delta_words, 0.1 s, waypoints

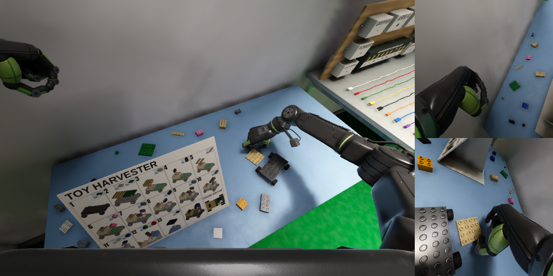R 211 635 397, 1 100 -1, -100 1 -3, 21, tips 17 21 106, 17 72 108, 6 44 74, -10 40 66, -21 39 60. L -358 244 307, 1 100 -1, -17 -1 -98, 0, tips 17 -40 106, 19 -51 107, 6 -44 68, -10 -41 60, -22 -41 54. Base. Head 0 54. Camera 1416, 0 81 59, 100 0 0

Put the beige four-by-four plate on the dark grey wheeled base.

R right 6 down 6 away 1 tipaway 0 open 1t500499500i500500500m500500499r500500500l501500500 L near 1 tipaway 0t500499499i501501500m500500500r500500500l500500500 B500500500 E501499
